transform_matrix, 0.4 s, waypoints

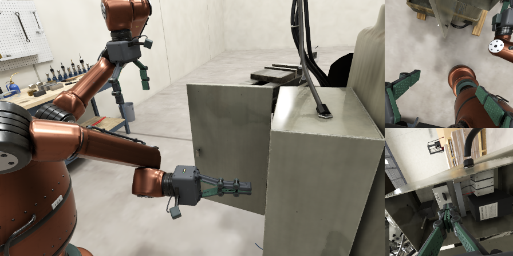R 775 196 1024, 98 20 0, 0 0 -100, 0. L 370 352 1203, 0 0 -100, 0 -100 0, 138. Camera 860 -261 1431, -38 81 -44, 92 38 -9
right matrix: 0.204 0.001 0.979 0.775 -0.979 0.001 0.204 0.196 -0.001 -1.000 0.001 1.024; gripper: 0.000
left matrix: 1.000 -0.001 0.000 0.370 -0.001 -1.000 -0.001 0.352 0.000 0.001 -1.000 1.203; gripper: 0.138

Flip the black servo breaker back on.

right matrix: 0.204 0.001 0.979 0.871 -0.979 0.000 0.204 0.216 0.000 -1.000 0.001 1.020
left matrix: 1.000 0.000 0.000 0.370 0.000 -1.000 -0.001 0.352 0.000 0.001 -1.000 1.202
